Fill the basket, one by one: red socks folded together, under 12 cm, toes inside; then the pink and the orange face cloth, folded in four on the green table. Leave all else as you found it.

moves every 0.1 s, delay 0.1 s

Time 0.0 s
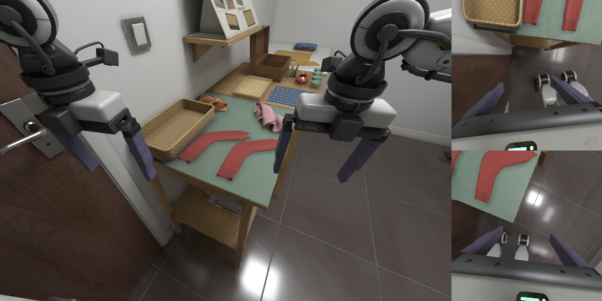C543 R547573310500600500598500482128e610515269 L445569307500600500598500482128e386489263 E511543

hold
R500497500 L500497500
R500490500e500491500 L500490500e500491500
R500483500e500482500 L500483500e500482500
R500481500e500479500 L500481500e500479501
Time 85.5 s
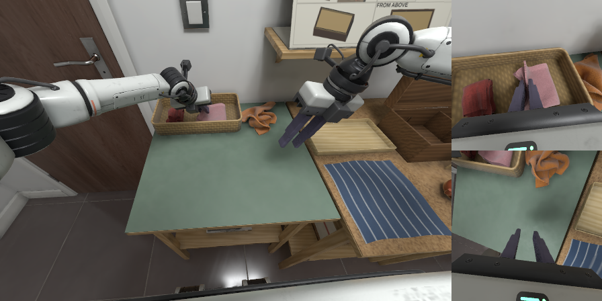C550 R545586330474596506595525519035e622522280 L479607395519578560598479497010e424536295 E495550

L488498499500500500540
L488497498500501499540
L485489496500501500540
L483480491500500500540
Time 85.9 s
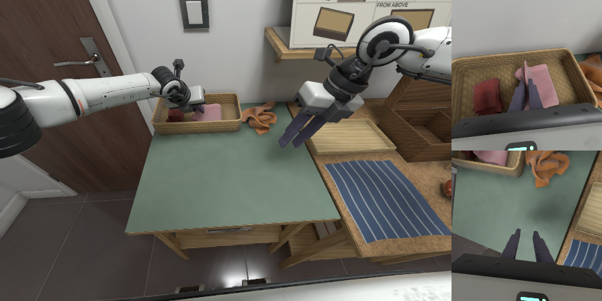C550 R545586330474596506595525519035e622522280 L473605394519578560598479497010e420535294 E495550

L484474481500500500540e472477489
L486472471500500500540
L489472464499500500529
L491474459
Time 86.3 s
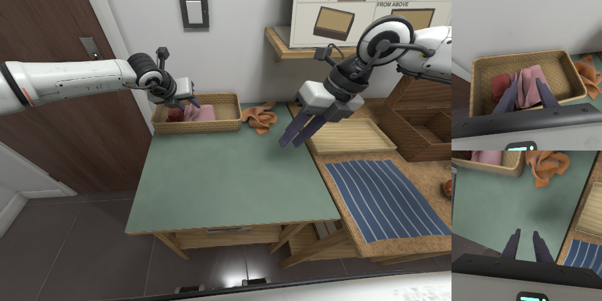C550 R545585330474596506595525519035e622522280 L467593384519577561598479497050e408526289 E495550

L487477458498501498500
L480481458496502496500
L473485460494503494500
L469489461492503493500
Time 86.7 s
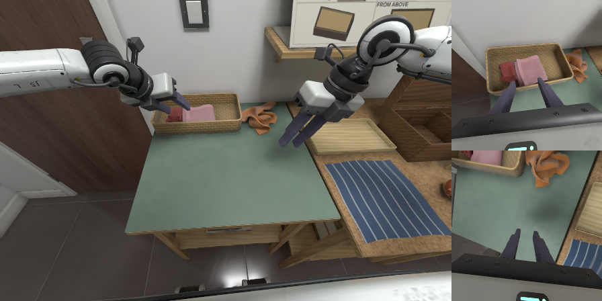C550 R545585330474596506595525519035e622522280 L460583366523579557597475496060e393520278 E495550

L467491462492503493500
L469490464493504493500
L474492469494503494500
L481494477495502496500
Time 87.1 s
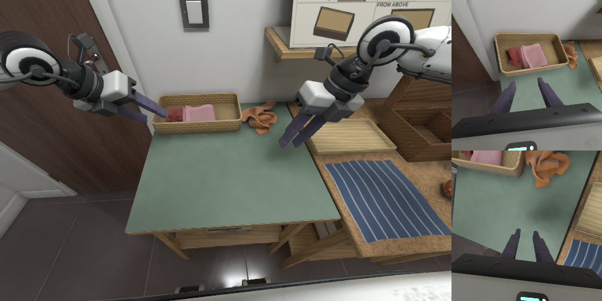C550 R545585330474596506595525519035e622522280 L446579349534581548593464494060e377521261 E495550

L490497488496502498500
hold
L499501500
hold
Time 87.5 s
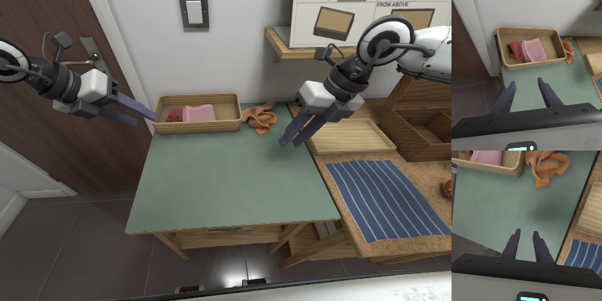C550 R545585330474596506595525519035e622522280 L443577345537581544592461494060e373522254 E495550

hold
hold
R497506510504500498500
R495513520509499496500
R493520529512498494500
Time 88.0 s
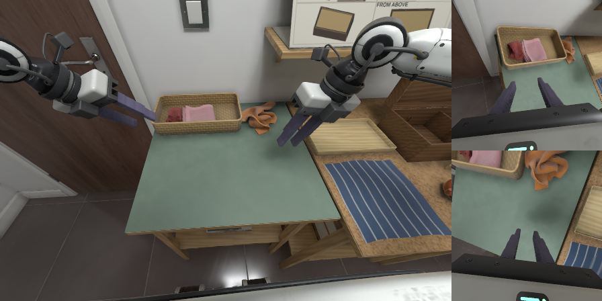C550 R544587333476596511595522520035e621522281 L443578345537582544592461494060e373522254 E495550

R491525536515498493500
R490527539517498492500
R490526539518498492500
R490525539518498491500
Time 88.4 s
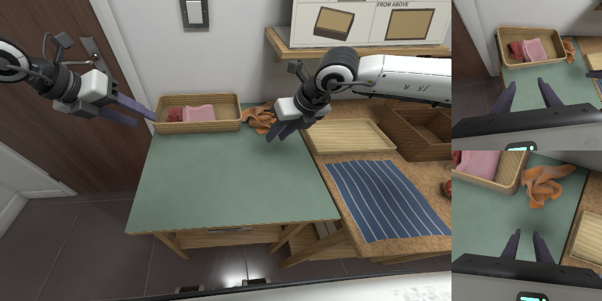C550 R540598348486594532596506527035e615525288 L443578345537582544592461494060e374522254 E495550

R491525538517498491500
R492522532514499493500
R494516524511499495500
R497508513
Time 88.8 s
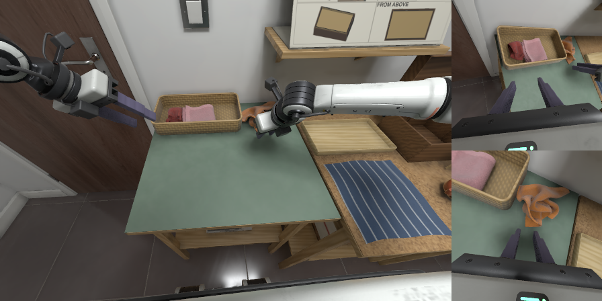C550 R536608363495586551595488529035e605530296 L443578345537582544592461494060e374522254 E495550

R500502504502500499500
hold
hold
R498505508
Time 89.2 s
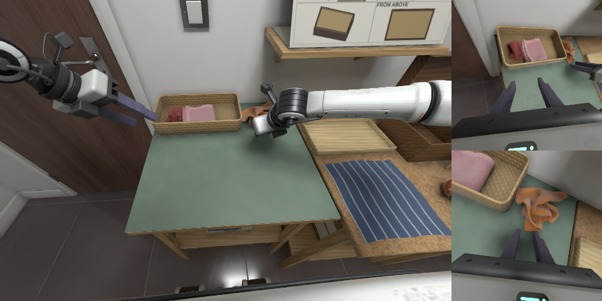C550 R535609365496584555595485529035e603531298 L443578345537582544592461494060e374522254 E495550

R496510516
R495512518
R497510517500500500489
R500506512
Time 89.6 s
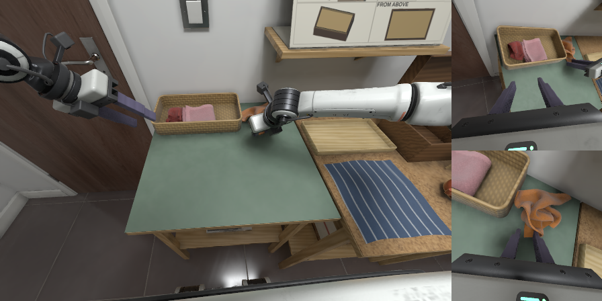C550 R534613371497584554595486528034e599533300 L443578345537582544592461494060e374522254 E495550

R503506508501500500477
R506505506e500500500
R508505504500501499494e502497499
R508505503500501499494
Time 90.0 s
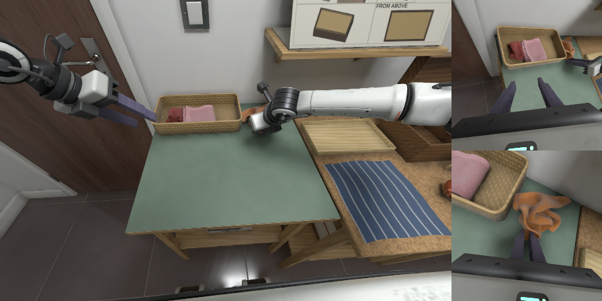C550 R535614374496584555595486529004e598534300 L443578345537582544592461494060e374523254 E495550

R507505501
hold
R505505500
hold
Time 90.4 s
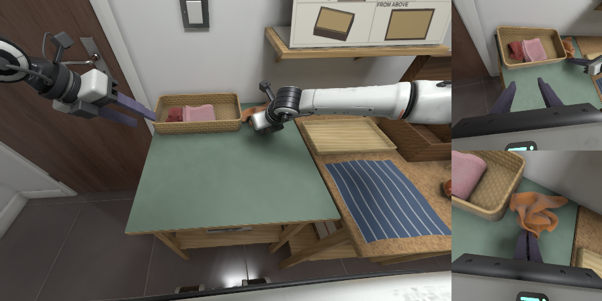C550 R536613375496583555595486529004e599533300 L443577345537582544592461494060e374522254 E495550

R503505499
R502503497
R500495490
R497485481
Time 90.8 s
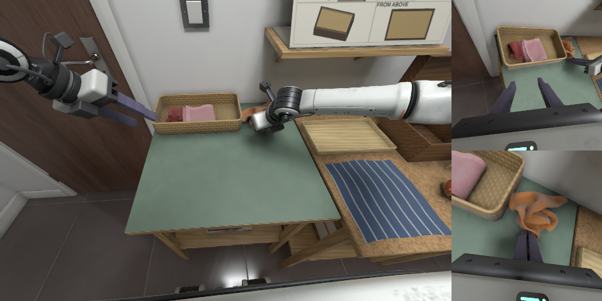C550 R536613375496583555595485528004e599533300 L443578345537582544592461494060e374522254 E495550

R492471473
R490464468499500500500 L500500499500498499500
R488460469497501501500 L502501498498495495500
R486458472496502501500 L504503495494491490496e497501495
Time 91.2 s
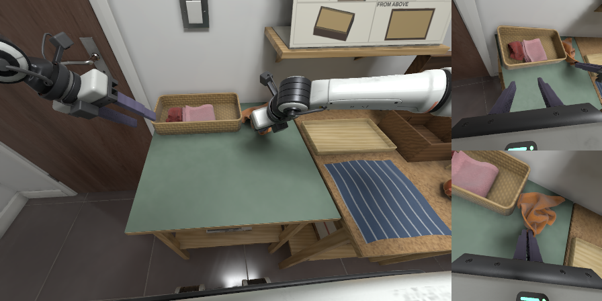C550 R533602364496584555595485529003e602527297 L443577345537581545592461495060e373522254 E495550

R485456476493504501500 L508504493490486484500e497503495
R483455480491505502500 L511504491487481478493e495506491
R481456485489506502500 L513505489484478475500
R482457490489507502495 L514506488482477474500
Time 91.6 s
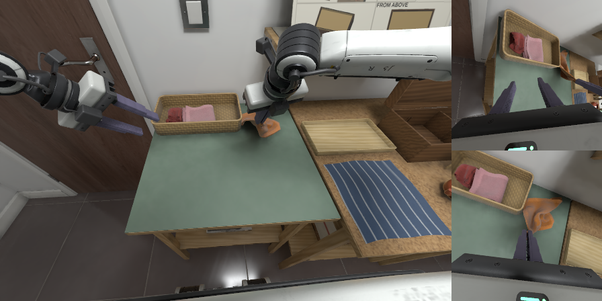C550 R526581352497589545597491524003e600517297 L447580341549576542574438526060e372524251 E495550

R482458491489507502500 L514506488480478473500
R482459491489506502500 L514506487478479473500
R482459491489506502500 L513506487477480474494
R482459491489507501500 L513506488476481474491
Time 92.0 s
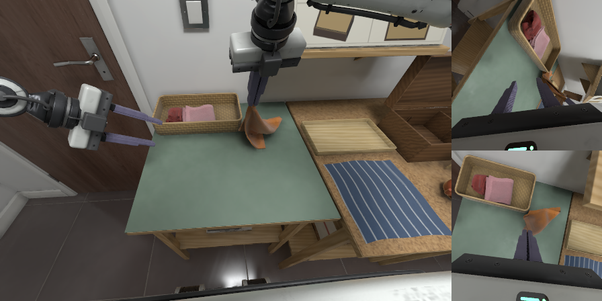C550 R518562348498596529599497515002e590508300 L453582336565566539531431566047e370529247 E495550

R482459492489507501500 L514506488475482474500
R481459492489507501500 L514506488474483475500
R482460491489508500500e463479496 L514505488472485475500e499507497
R483461491490508500500e461474491 L513505488472486476496
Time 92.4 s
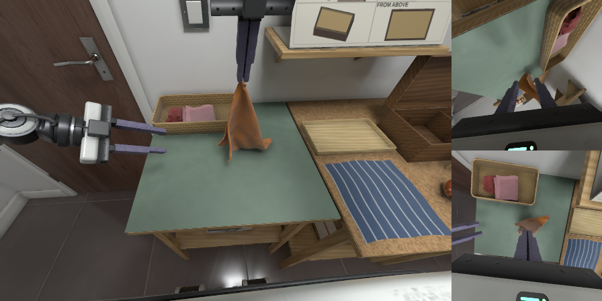C550 R510544344499599512600500504002e575500301 L459585330578552535486460591044e369534244 E495550

R485465493492506500500e463477490 L511505489476489480500
R488472495494505500500e468482490 L509504491481492484500
R494485498496503500500e481490493 L505502496489496491500
L502501499496499497500
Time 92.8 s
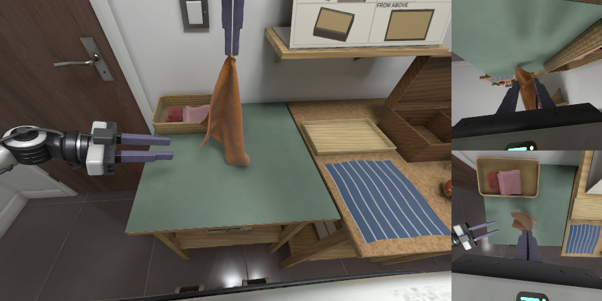C550 R504530340500600500600500496002e559490296 L464587326586540532465499594040e369537243 E495550

hold
hold
hold
hold
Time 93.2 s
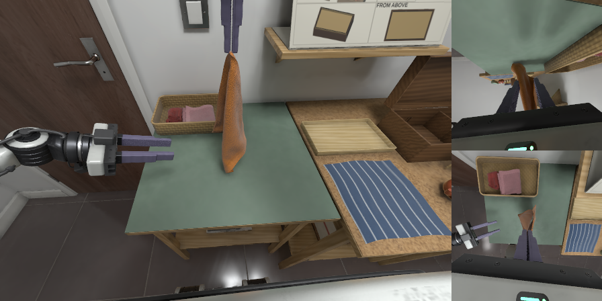C550 R504530341500600500600500496002e557490296 L464587326586539532465501594040e369537243 E495550

R500500500
hold
hold
hold
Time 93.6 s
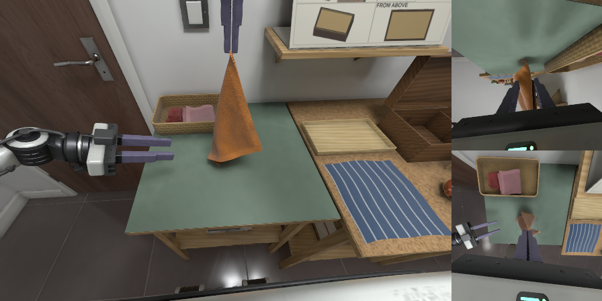C550 R504530341500600500600500496002e557490296 L464587326586539532465501594040e369537243 E495550

hold
hold
hold
hold
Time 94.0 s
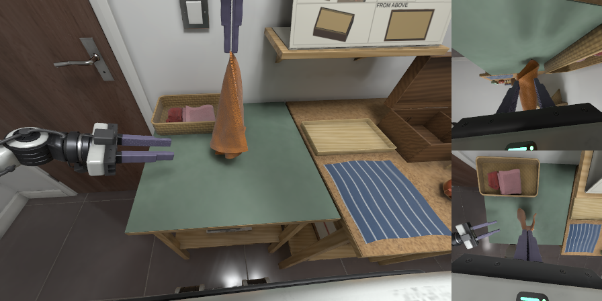C550 R504530341500600500600500496002e557490296 L464587326586539532465501594040e369537243 E495550

hold
hold
hold
hold
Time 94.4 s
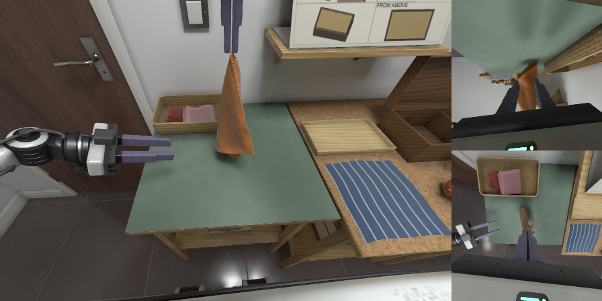C550 R504530341500600500600500496002e557490296 L464587326586539532465501594040e369537243 E495550

hold
hold
hold
hold
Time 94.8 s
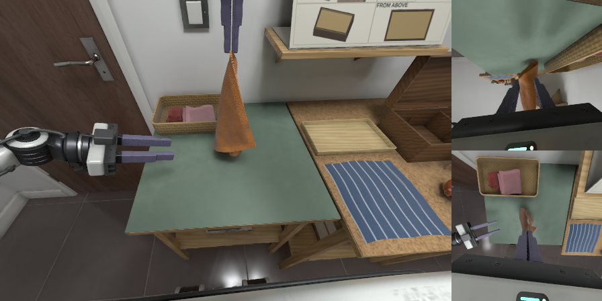C550 R504530341500600500600500496002e557490296 L464587326586539532465501594040e369537243 E495550

hold
hold
hold
hold
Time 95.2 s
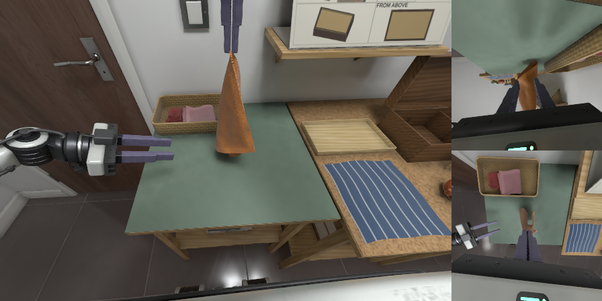C550 R504530341500600500600500496002e557490296 L464587326586539532465501594040e369537243 E495550

hold
hold
hold
hold
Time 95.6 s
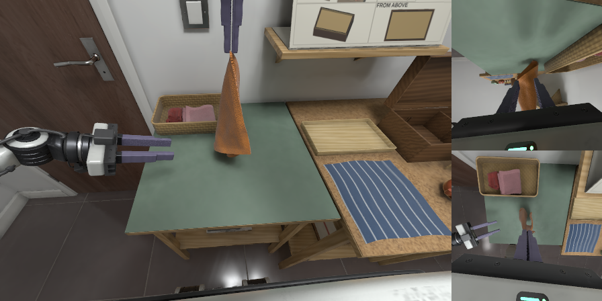C550 R504530341500600500600500496002e557490296 L464587326586539532465501594040e369537243 E495550

hold
hold
hold
hold
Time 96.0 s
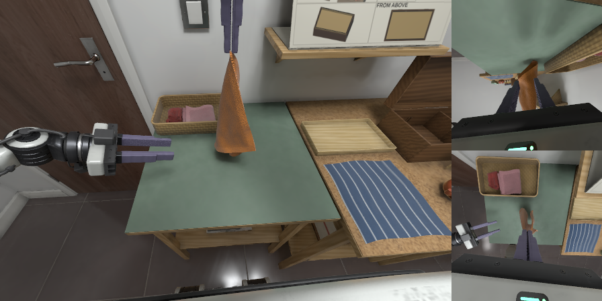C550 R504530341500600500600500496002e557490296 L464587326586539532465501594040e369537243 E495550

hold
hold
hold
hold
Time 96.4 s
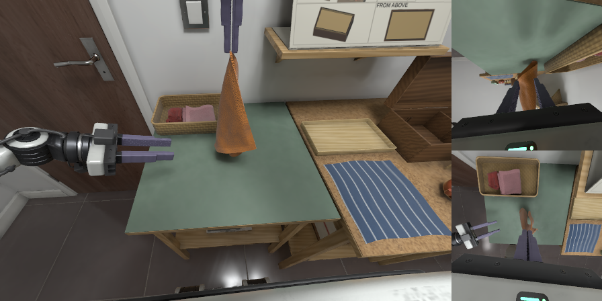C550 R504530341500600500600500496002e557490296 L464587326586539532465501594040e369537243 E495550

hold
hold
hold
hold
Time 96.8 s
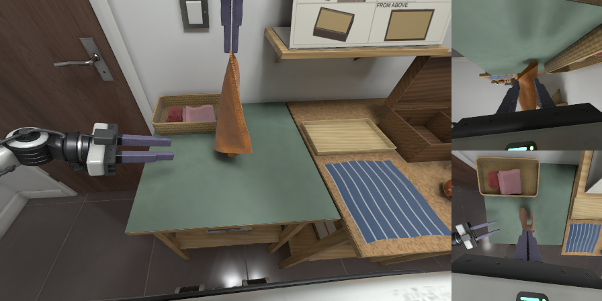C550 R504530341500600500600500496002e557490296 L464587326586539532465501594040e369537243 E495550

hold
hold
hold
hold
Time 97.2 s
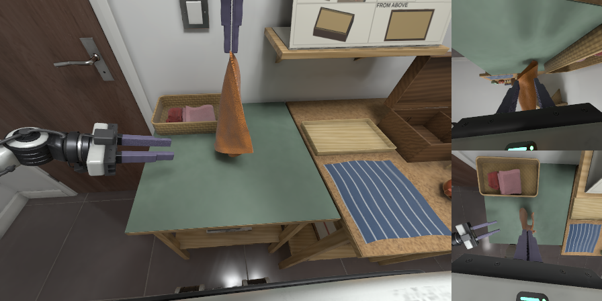C550 R504530341500600500600500496002e557490296 L464587326586539532465501594040e369537243 E495550

hold
hold
hold
hold
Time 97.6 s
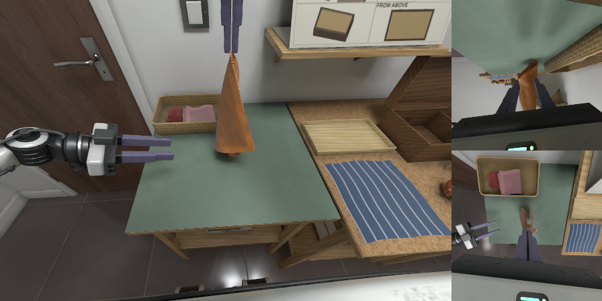C550 R504530341500600500600500496002e557490296 L464587326586539532465501594040e369537243 E495550

hold
hold
hold
hold
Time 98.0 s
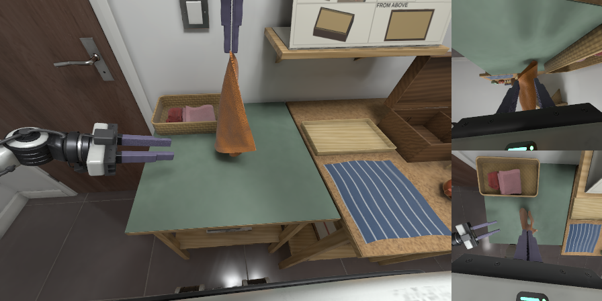C550 R504530341500600500600500496002e557490296 L464587326586539532465501594040e369537243 E495550

hold
hold
hold
hold
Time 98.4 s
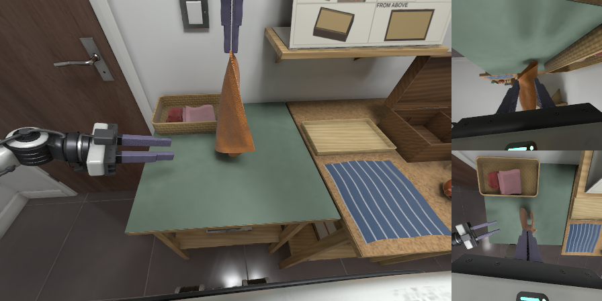C550 R504530341500600500600500496002e557490296 L464587326586539532465501594040e369537243 E495550

hold
hold
hold
hold
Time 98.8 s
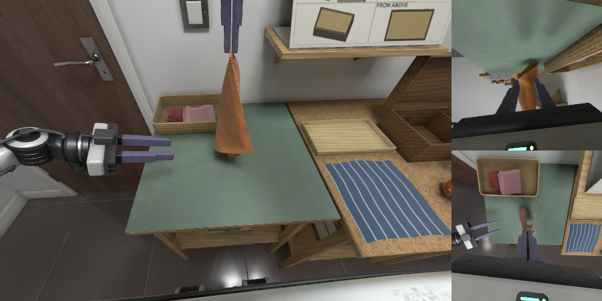C550 R504530341500600500600500496002e557490296 L464587326586539532465501594040e369537243 E495550

hold
hold
hold
hold
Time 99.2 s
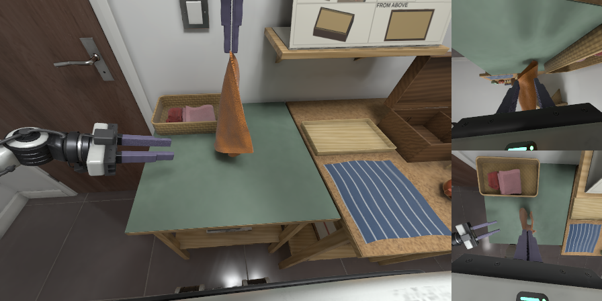C550 R504530341500600500600500496002e557490296 L464587326586539532465501594040e369537243 E495550

hold
hold
hold
hold
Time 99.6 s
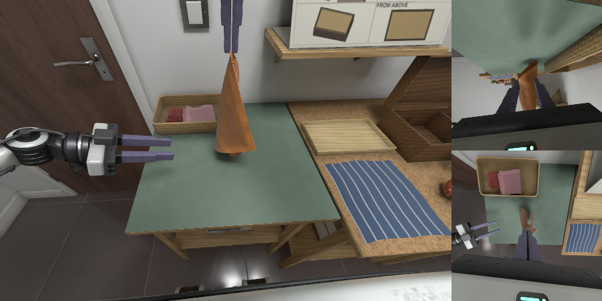C550 R504530341500600500600500496002e557490296 L464587326586539532465501594040e369537243 E495550

hold
hold
R500500500500514500500 L501499501500499500500
R500500500500529500500 L502499502500497500500
R500500500500539500500 L502499503500496500500
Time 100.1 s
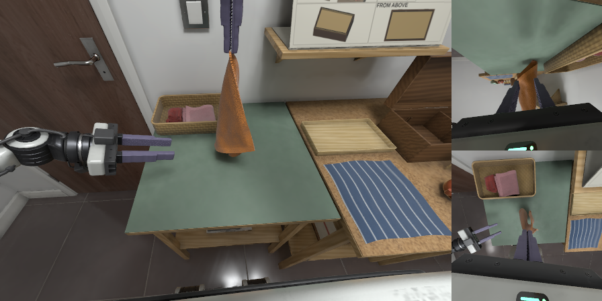C550 R504530341500600500598500481002e557490296 L464587326586539533464501593040e369537243 E495550

R500500500500545500500 L502498505500496501500
R500500500500548500500 L502498505501496501500
R500500500500549499500 L503498504501495500500
R500500500500549499500e497493494 L502498504500495500500
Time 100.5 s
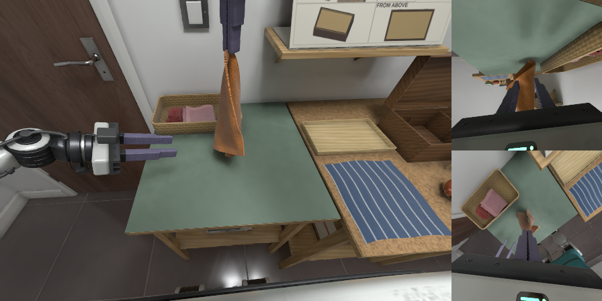C550 R504530341500600499564499423002e557488295 L465586328583540539458500591040e368537243 E495550

R500499500501549500500 L502498504500495500500
R500499500501549500500 L503499504500495500500
R500500500500549500500 L503499505500496500500
R500500500500549500500 L503499505500496500500
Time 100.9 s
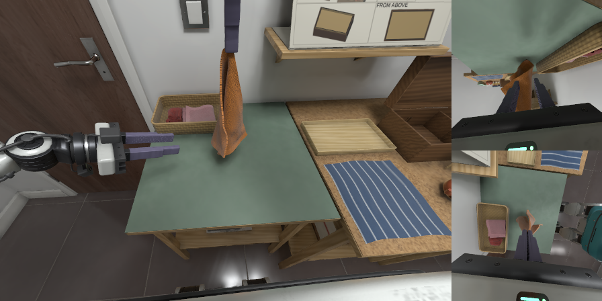C550 R504530341501600500494500400002e556486293 L466585330580540545451500587040e368536243 E495550

R500500500500547500500 L503498504501495500500
R500500500500541500500 L502498503501496500500
R500500500500533500500 L501499503500497499500
R500500500500519500500
